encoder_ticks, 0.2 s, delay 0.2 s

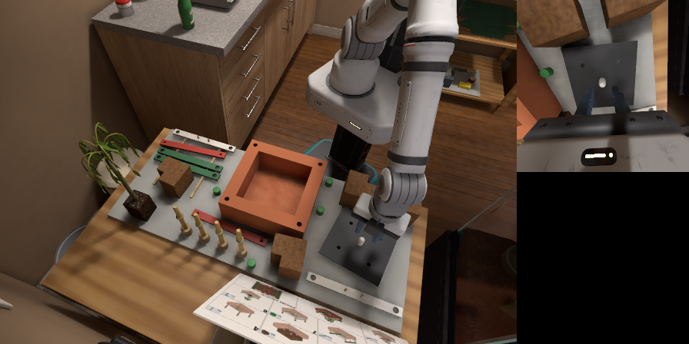R joints -42 38 104 0 38 29, 457 352 95, -1 0 -100, -22 98 0, 34. Torso joints 489. Camera 857 387 797, -39 -42 -82, -72 70 -1
1575,2483,3236,2049,2478,2377,34,489

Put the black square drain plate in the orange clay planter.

1575,2488,3237,2051,2469,2375,34,489
